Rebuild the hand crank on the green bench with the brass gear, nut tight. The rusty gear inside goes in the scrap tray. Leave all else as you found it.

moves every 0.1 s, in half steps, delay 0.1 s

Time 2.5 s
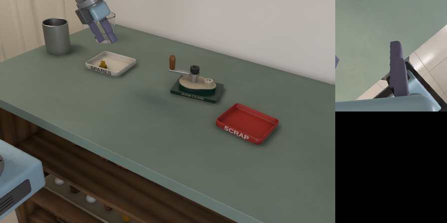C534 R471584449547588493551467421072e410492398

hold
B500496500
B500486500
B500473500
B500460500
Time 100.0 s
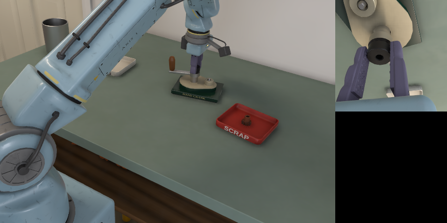C534 R526616476500600500446500416028e504529408

R494500511500606500500
R498500513500606500500
R500500514500606500500
R502500514500610500500
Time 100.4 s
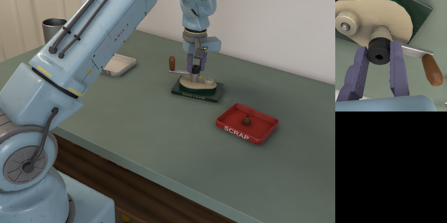C534 R525616479500600500402500480028e497527412

R504500513500614500500e480504522
R508502513500616500500
R512502510500616500500
R514502508500616500500
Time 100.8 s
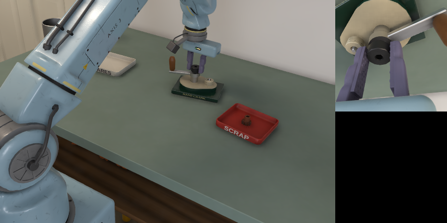C534 R525616481500600500421500561028e492528417

R515502503500616500500
R514502501500614500500
R516502497500614500500
R515502495500616500500
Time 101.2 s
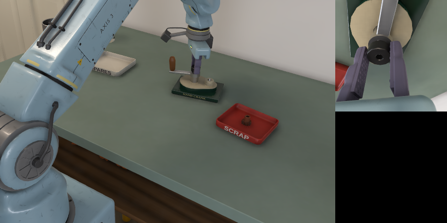C534 R528616483500600500496500600028e487529423

R513502492500616500500
R512502490500616500500
R510502486500616500500e482502511
R505502485500614500500
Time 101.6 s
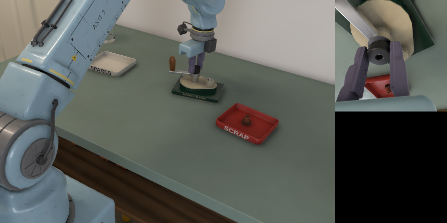C534 R530616482500600500575500566028e481530427

R503502483500616500500
R499502484500616500500
R497502484500616500500
R494502487500614500500
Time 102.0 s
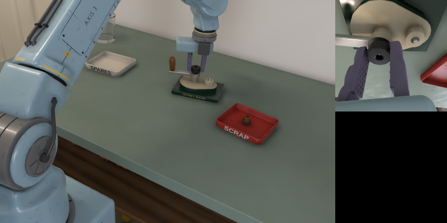C534 R531616479500600500599500484028e476531430

R490502488500614500500
R490502490500600500500
R491502494500572500500
R491502497498552500500
